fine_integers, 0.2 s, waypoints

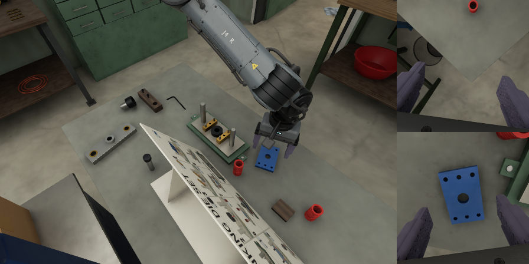R 265 -232 63, 0 0 -100, -34 -94 0, 84. L 452 -9 308, 9 -13 -99, -97 20 -11, 94. Base. Camera 643 -398 627, -60 -9 -79, -8 100 -5
26537,-23232,6289,-30948,5360,-11,8382,45223,-904,30781,19618,-24178,2482,9400,0,0,0

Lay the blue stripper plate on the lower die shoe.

26400,-23218,4156,-30952,5366,1,8382,45219,-895,30781,19620,-24177,2481,9400,2,2,-1
